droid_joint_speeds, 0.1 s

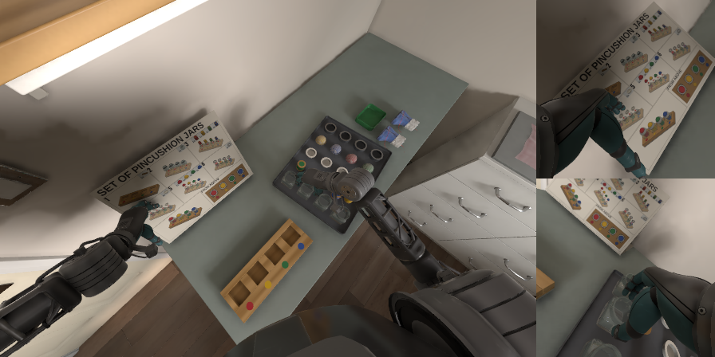R joints -23 30 0 132 37 -68 -14, 370 -236 65, 1 0 -100, 84 55 0, 60, tips 15 10 124, 24 84 126, 6 85 125, -10 40 66. L joints -40 101 14 143 33 -56 81, 393 285 166, 1 1 -100, -100 0 -1, 96, tips 15 12 123, 21 -106 124, 4 -106 125, -12 -106 122. Torso joints 474. Base. Head -19 69. Camera 213 -18 732, 34 -12 -93, -33 -94 0

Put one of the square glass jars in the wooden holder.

[0.00, 0.00, 0.00, 0.00, 0.00, 0.00, 0.00, 0.48, 0.000, 0.000, 0.000, 0.000, 0.000, 0.000, 0.000, 0.000, 0.000, 0.000, 0.000, 0.000, 0.00, 0.00, 0.00, 0.00, 0.00, 0.00, 0.00, 0.00, 0.000, 0.000, 0.000, 0.000, 0.000, 0.000, 0.000, 0.000, 0.000, 0.000, 0.000, 0.000, 0.000, 0.000, 0.000, 0.00, 0.00, 0.00]
